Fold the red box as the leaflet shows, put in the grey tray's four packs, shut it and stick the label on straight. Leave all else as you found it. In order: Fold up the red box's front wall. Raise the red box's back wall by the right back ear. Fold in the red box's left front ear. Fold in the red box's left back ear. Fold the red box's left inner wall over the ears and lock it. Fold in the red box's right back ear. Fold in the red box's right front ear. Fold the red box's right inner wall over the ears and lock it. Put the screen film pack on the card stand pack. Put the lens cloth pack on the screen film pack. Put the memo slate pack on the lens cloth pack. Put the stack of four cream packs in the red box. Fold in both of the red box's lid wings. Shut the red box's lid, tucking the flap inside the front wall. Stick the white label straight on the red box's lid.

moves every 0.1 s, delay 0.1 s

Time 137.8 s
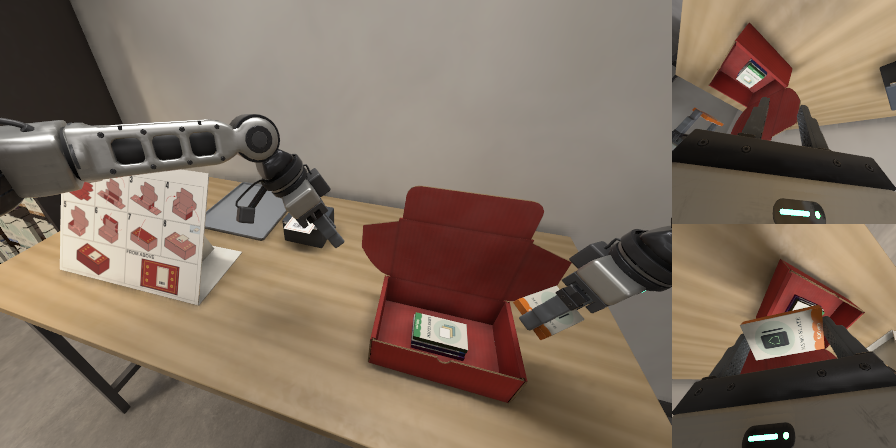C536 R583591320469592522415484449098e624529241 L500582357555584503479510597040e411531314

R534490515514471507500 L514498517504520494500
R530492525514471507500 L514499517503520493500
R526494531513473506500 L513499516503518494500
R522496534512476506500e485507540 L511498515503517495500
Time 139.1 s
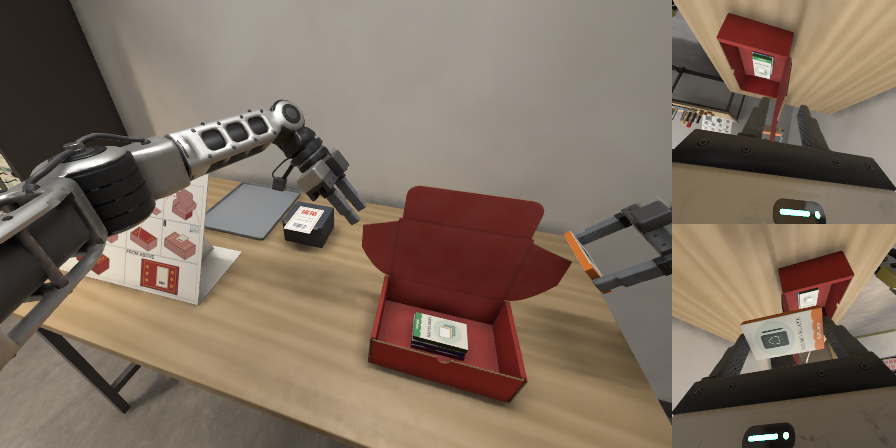C536 R603585341438577518471498404098e612537264 L510580369564574479529502596040e434539321

R501500500
hold
hold
hold
R496500490497506498500
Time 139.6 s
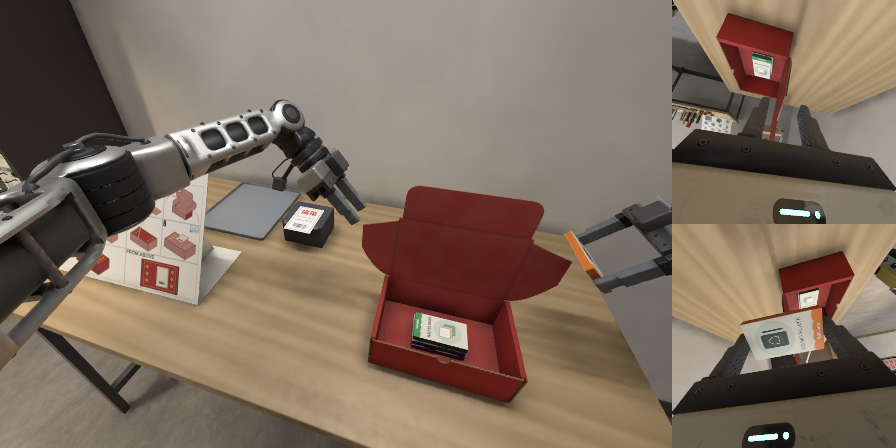C536 R603585341438577518471499404098e612537264 L510580369564574479529502596040e434539321

R492500480493512497500
R491500474493515496500
R488501472491517495500
R482502468489522494500e516487460
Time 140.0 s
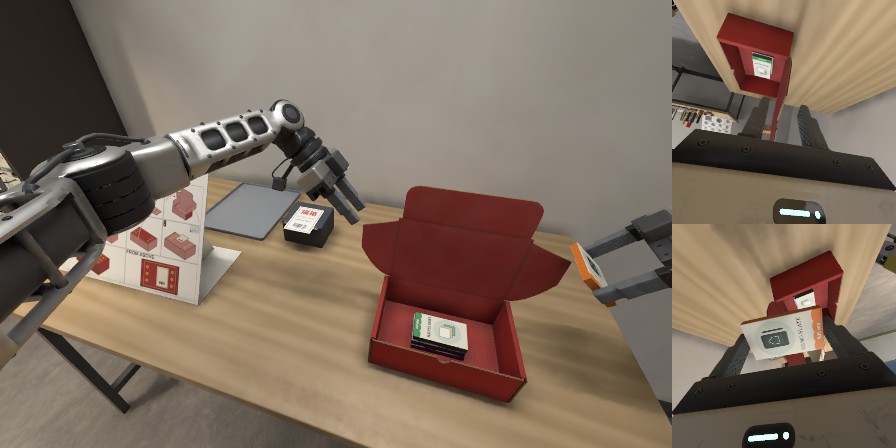C536 R599586331448583521451491413098e622534248 L510580369564574479529502596040e434539321

R477504468487525494500e511485467
R472506475486526494500e505488482
R467509488486527493500
R463512502486527492500
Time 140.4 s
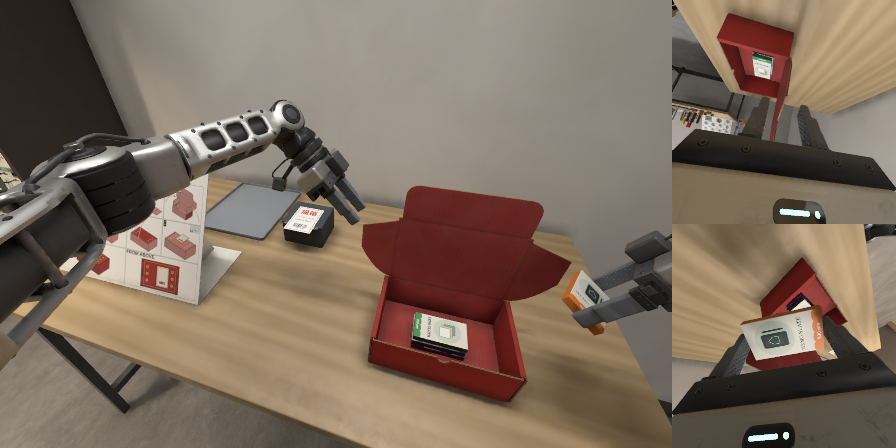C536 R588588321466591522421484441098e624528240 L510580369564574479529502596040e434539321

R460514510486527493500
R459514514486527493500
R459515516487527493500e470488551
R459515517487527493500
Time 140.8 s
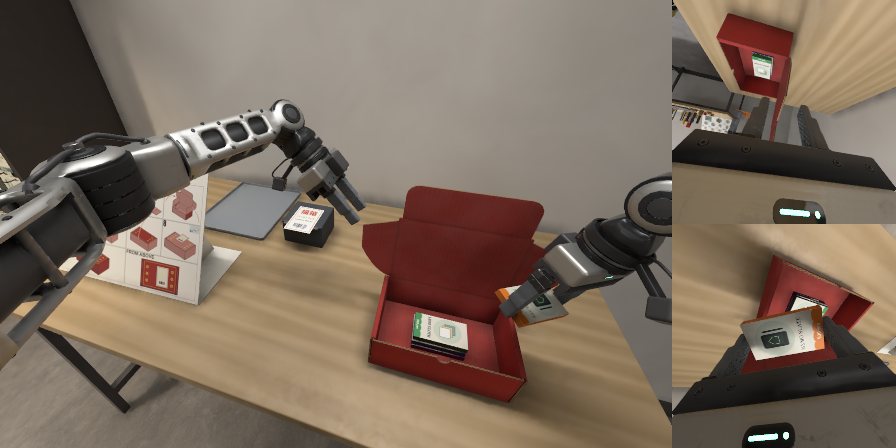C536 R570595327483598513403486480098e615524259 L510580369564574479529502596040e434539321

R460515517487527492500
R462518515487527492500
R467523513489524494500
R474532510492517496500
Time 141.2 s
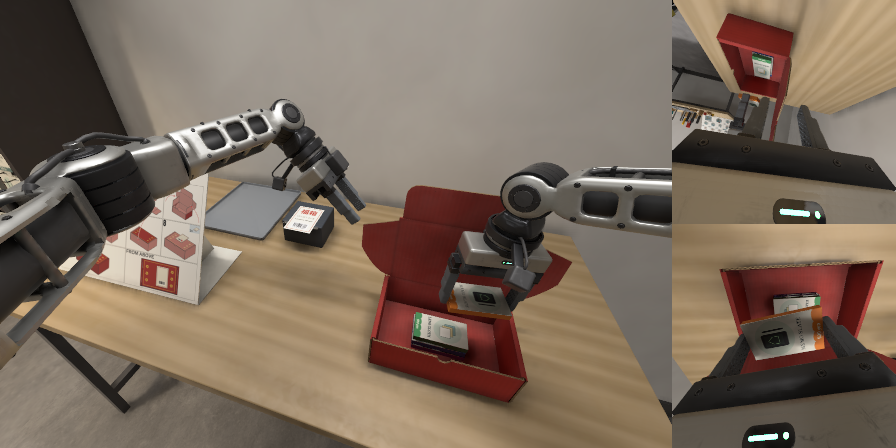C536 R556601333495600499401496516098e601523275 L510580369564574479529502596040e434539321

R482539507496510498500e473522520
R491542503499504499500e484522511
R498538501e491519505
R501530500
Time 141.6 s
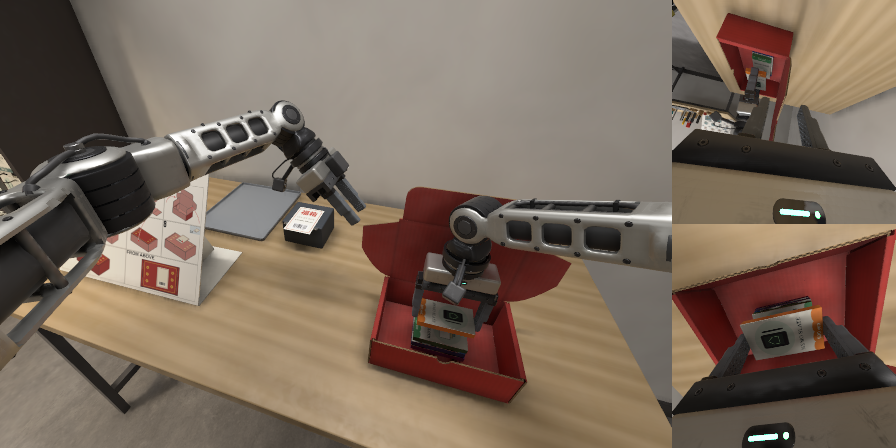C536 R549621335498600493404500529098e588535285 L510581369564574479529502596040e434539321

R500519500500500500512
hold
R500501500
hold
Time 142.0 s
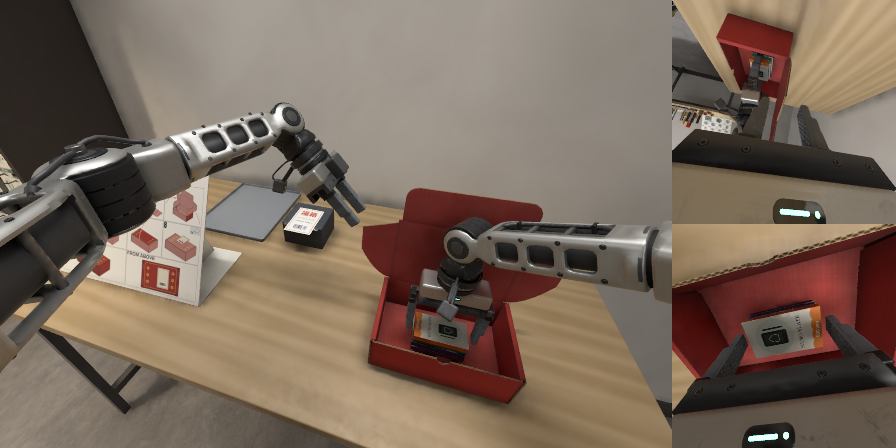C536 R549626335498600493404500529110e587539285 L510581369564574479529502596040e434540321

L500500500
hold
R500490500
R501469500
R504453498501499501500
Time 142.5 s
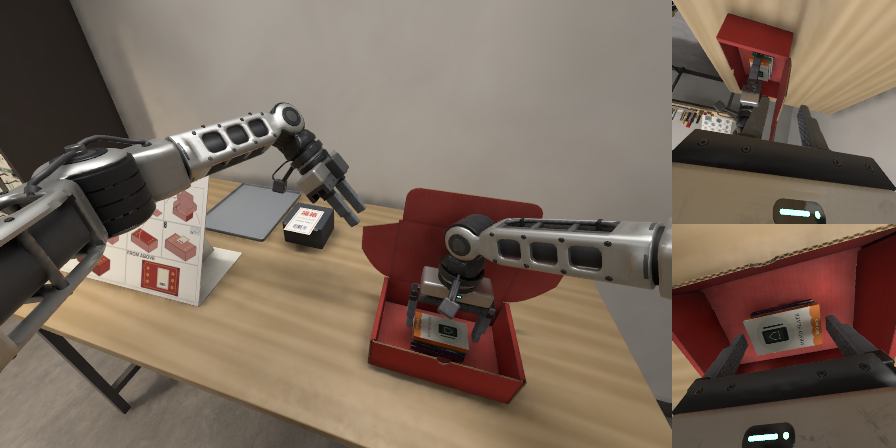C536 R550620335498600494404500529110e588535284 L510581369564574479529502596040e434540321

R511450494502496501500e521470486
R520458490505489503500e529472478
R527468486509480505500
R534476482513474507495
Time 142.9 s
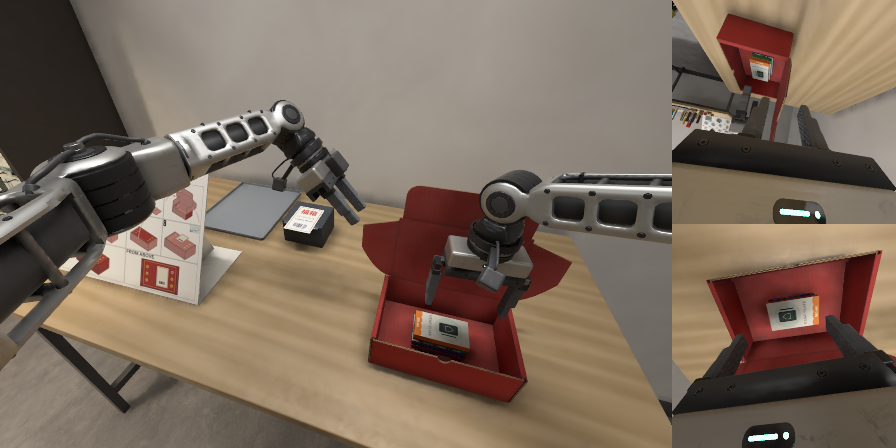C536 R557601331494600501401494512110e601523275 L510580369564574479529502596040e435539321

R539482479514472508500
R542484478514471508495
R542485479514471508500
R541486485514471508495
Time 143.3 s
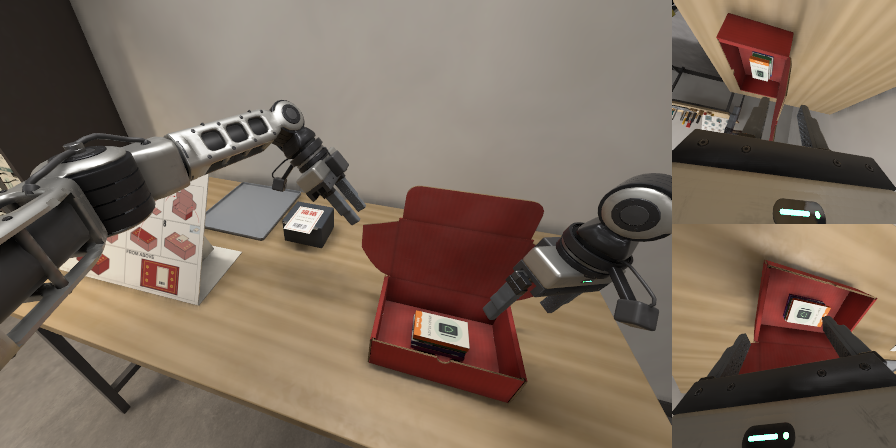C536 R575593322478596517407485468102e620525250 L510580369564574479529502596040e434539321

R539488494514471508500e516511461
R537489505514471508495e508509478
R533491517515471508500e501508498
R530493526515472507495e497511515 Le499496500
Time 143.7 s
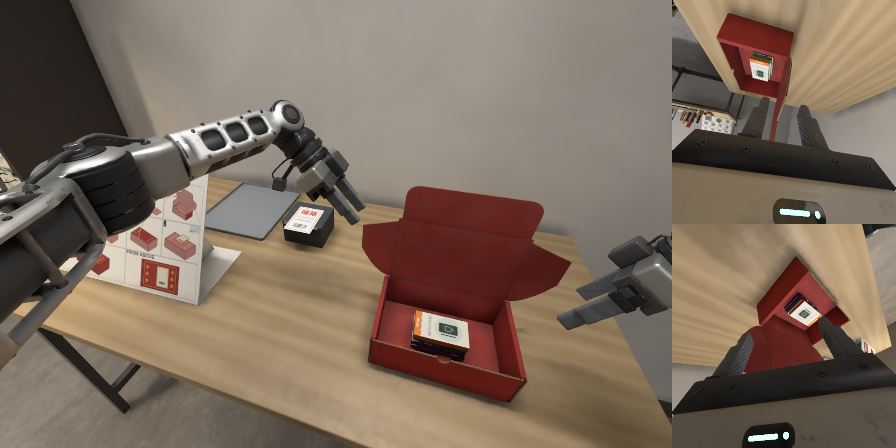C536 R591588323458588524431486429092e624529240 L510580369564574479529502596040e434539321

R525494533513474506500e490513530
R521495534512476506495e484511541
R518497532511479505500
R515497526509484504495
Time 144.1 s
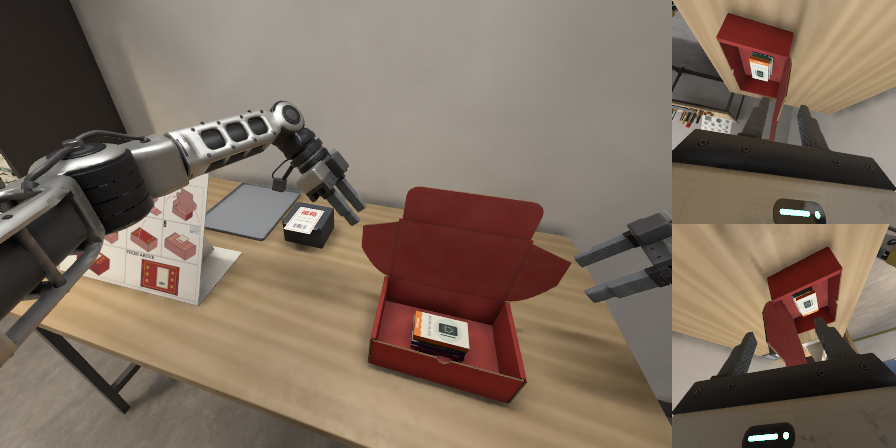C536 R600586337442579520461495408082e618535256 L510580369564574479529502596040e434538321

R508498513505492502500
R503499504502498500495
R502500500501500499500
R501500500501500499495
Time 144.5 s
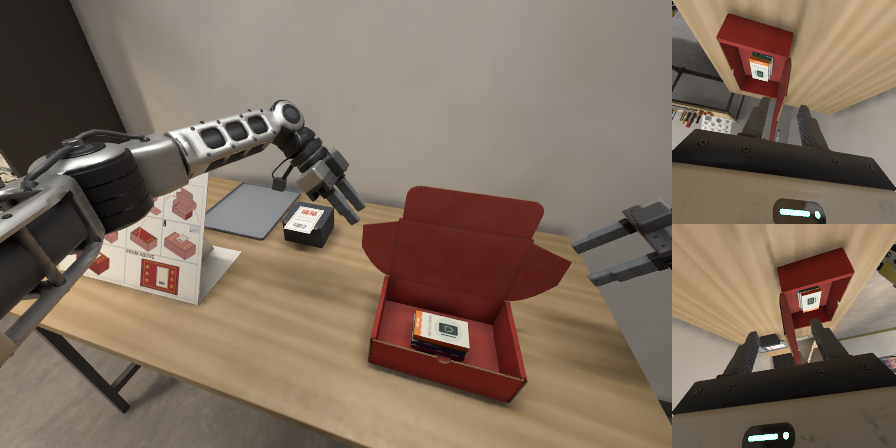C536 R602585340438576519469499405072e614536262 L510580369564574479529502596040e434538321

hold
R501500500500500500495
hold
R500500501500500500495
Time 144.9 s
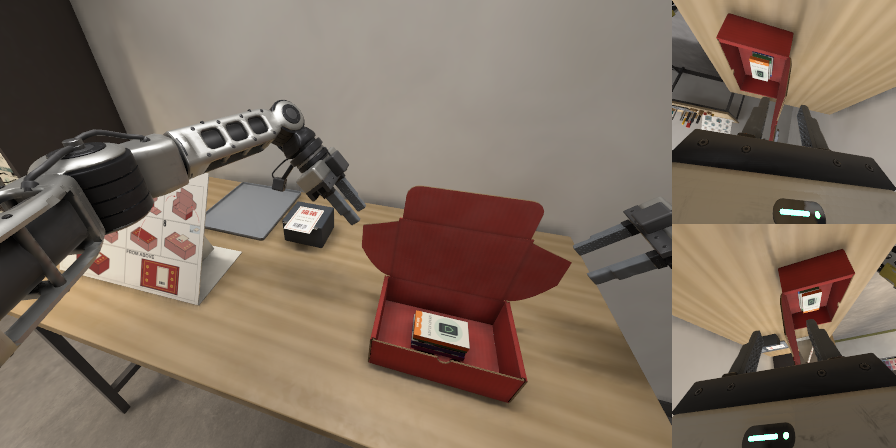C536 R603585340439577519469499405062e614537261 L510580369564574479529502596040e434538321

hold
R500500500500501500495
hold
R500500500500500500495
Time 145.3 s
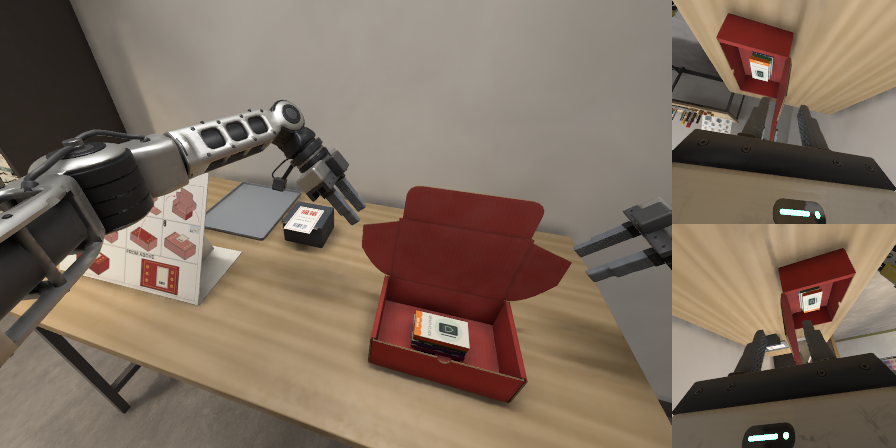C536 R602585341439577520468499405052e614536261 L510580369564574479529502596040e434538321

hold
R500500500500500500495
hold
R496506501 L504506498
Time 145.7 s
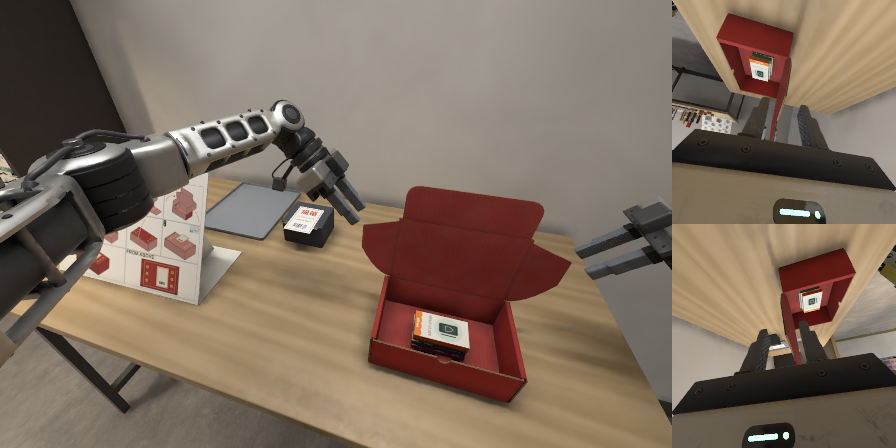C536 R603585341439577520468499405042e614537261 L510580369564574479529502596040e434538321

R488515504 L512516495501500500500
R482523506 L519524493
R481525506 L522526492
R485519504500500500460 L517520494500500500460
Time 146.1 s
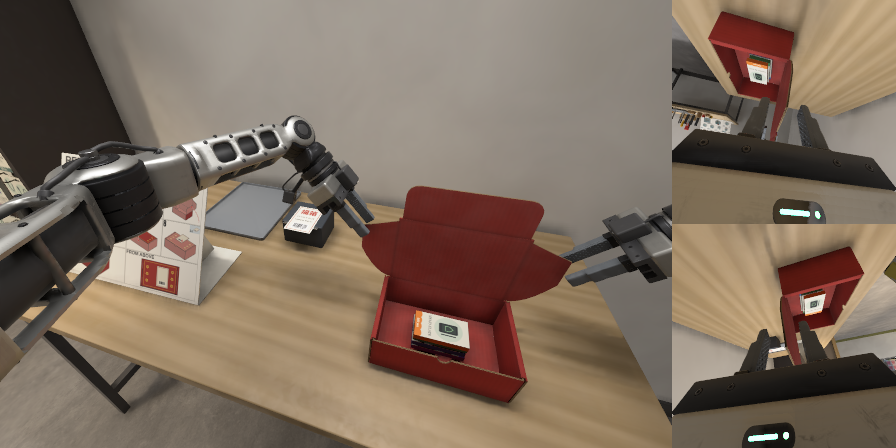C536 R596594343439576520468499405042e613540262 L517589367564574480529501596040e437543321

R492509502 L508510497
hold
R500500500 L500500500
hold
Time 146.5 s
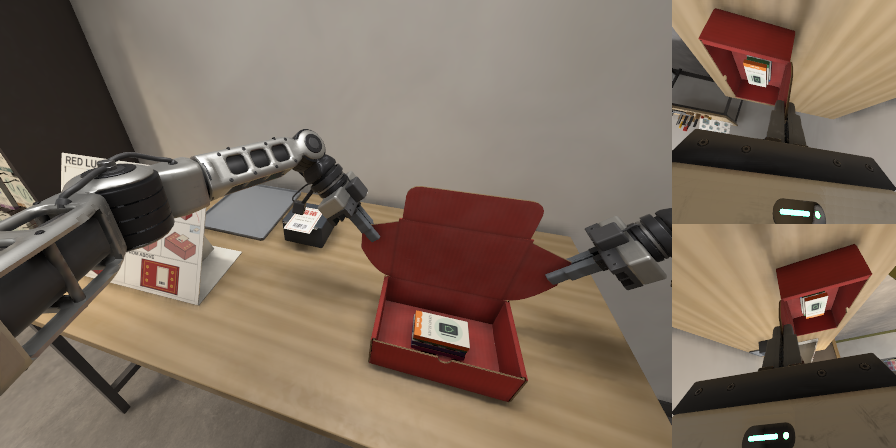C536 R594596343439576520468499405002e613542263 L519591366564574480529501596002e439544321

hold
R499501498501505499500 L500501498501495500500
R497501493502515499500e520492471 L499501495502487500500
R495502489503522499500e525490458 L498501490503480499500
R494503487504525499500e523491455 L498502489504477499500
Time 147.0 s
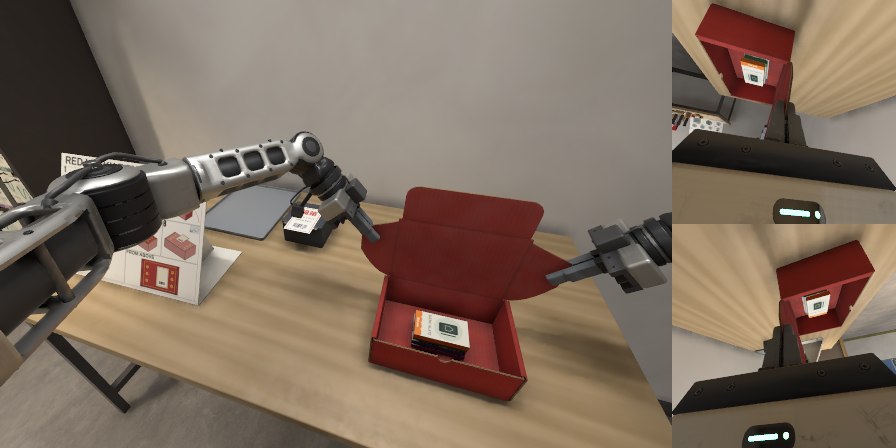C536 R593597341443576530455501411002e619540252 L519592365566574490517499599002e429544320

R493503488504526499500e517492460 L499502489503476499500e470486493
R493504489503525500500e511491467 L500502490503476499500e479478495
R493504490503524500500e508488476 L500503490503477498500
R493504491503521500500 L500503491502480498500e494488498
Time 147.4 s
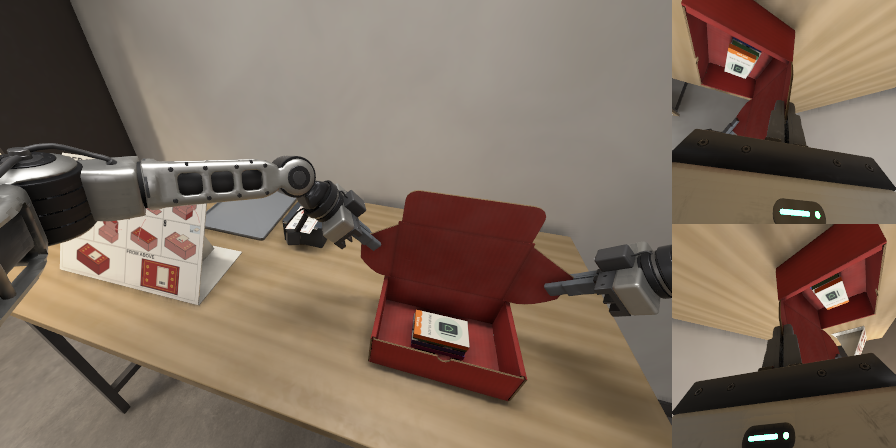C536 R590596336459574554425507434002e625535238 L518592360567572518481493598002e418536317

R493504493502519501500e502493494 L501503493501483499500e497500499
R493505494502517501500e502499493 L501502494500483499500
R492505495502517501500 L502503494501483498500
R492505495502517501500e501515495 L502502494501483498500e503509500
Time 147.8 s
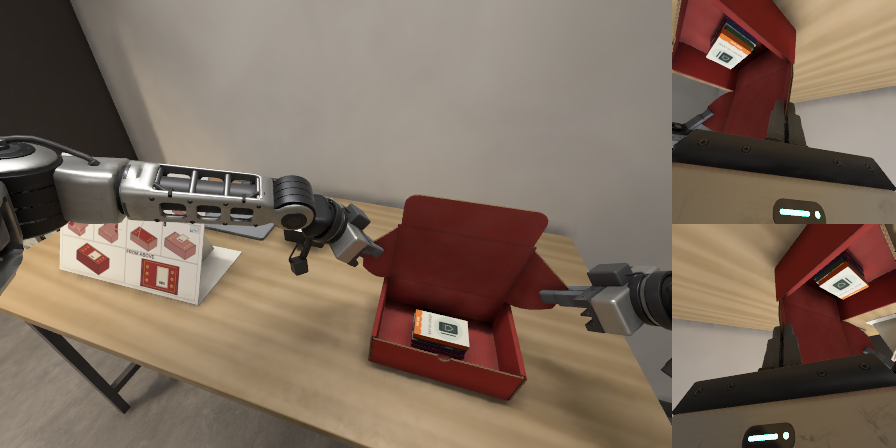C536 R587596333475570567410509457002e626533234 L519591356563568537457491590002e417538316

R492506495502518502500e500520497 L503502494501483498500e507515501
R491507496503521502500 L505503493501480497500e512522502
R489507497504524503500 L505503493501477496500
R489507498504525503500 L506503493501476495500
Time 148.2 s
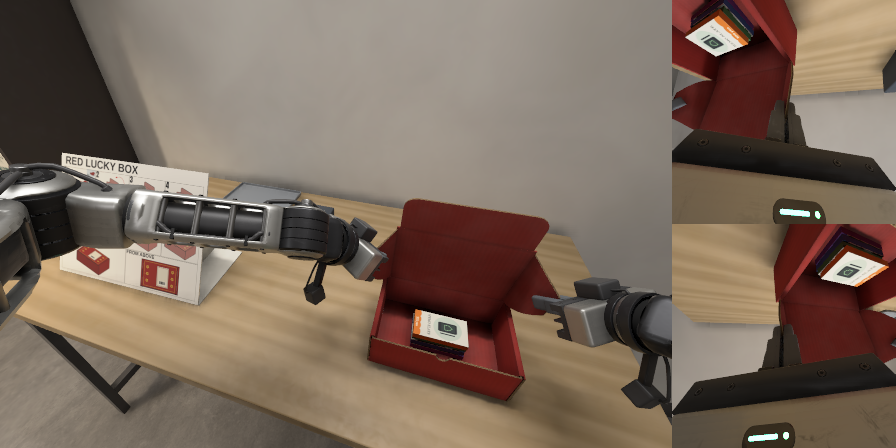C536 R583598331495564576401508487002e626543234 L520593353553563556433491573002e421547317

R489506499503525504500 L507503494501476495500
R489506501503525505500 L507502494501477495500
R491507500505522504500 L508501495500477494500e535517502
R493512497511515501500 L508501496500477494500e537514501
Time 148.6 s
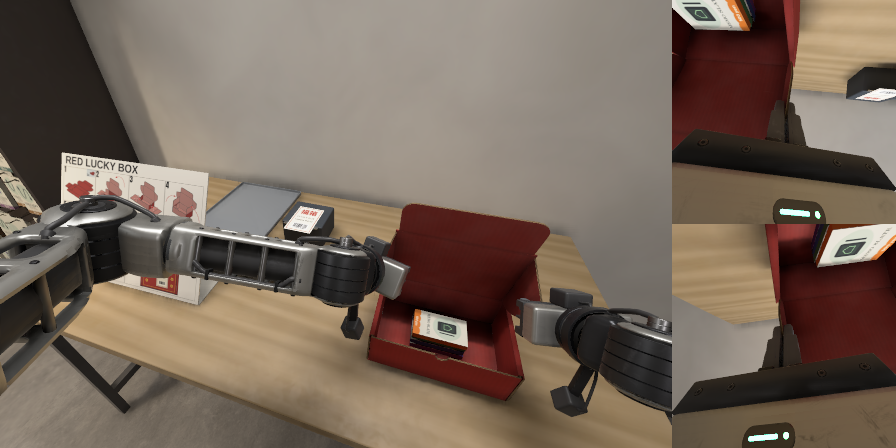C536 R578599330520559578403501524002e621552244 L522594349535558574411496545002e434556318

R496517494517507497500 L506504494503480494500e532514499
R498522491521502493500 L501508490510489494500
R499525490522499491500e491528493 L497512487516497494500
R501527491521497490500e490525495 L495515486520500494500
